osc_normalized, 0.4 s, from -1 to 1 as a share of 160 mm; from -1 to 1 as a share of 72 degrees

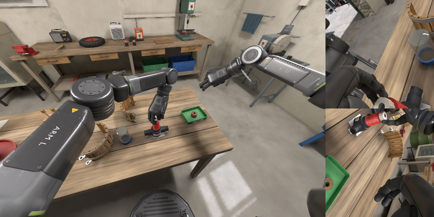R 592 -307 238, 54 -8 -84, -9 98 -15, 50, tips 15 14 124, 24 79 125, 6 79 125, -10 40 66, -22 39 60. L 464 -1 144, 0 0 -100, 86 -50 0, 23, tips 16 -27 124, 24 -65 125, 6 -64 125, -10 -43 56, -22 -41 51. Base. Head -4 42. Camera 104 -9 585, 70 -6 -72, -8 -100 0

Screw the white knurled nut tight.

[0.000, 0.000, 0.000, 0.000, 0.000, 0.000, -0.05, 0.000, 0.000, 0.000, 0.000, 0.000, 0.000, 0.000, 0.000, 0.000, 0.000, 0.000, 0.000, 0.000, 0.000, 0.000, 0.006, 0.002, 0.006, 0.000, 0.000, 0.000, 0.82, -0.003, 0.087, 0.031, 0.010, -0.054, 0.023, -0.004, -0.035, 0.022, 0.000, 0.000, 0.000, 0.000, 0.000, 0.000, 0.000, 0.000, 0.000, 0.000, 0.000]
